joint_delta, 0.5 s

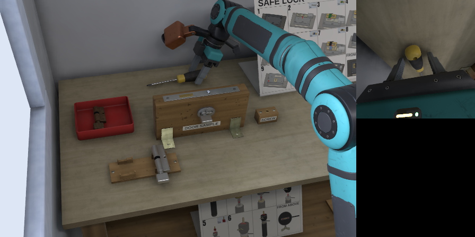R joints 39 27 74 24 78 -90, 794 -473 20, 27 29 -92, -73 69 0, 60. Base. Camera 307 473 800, 37 -64 -68, -86 -52 2

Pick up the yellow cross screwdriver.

R501501499500502500487 B500500500
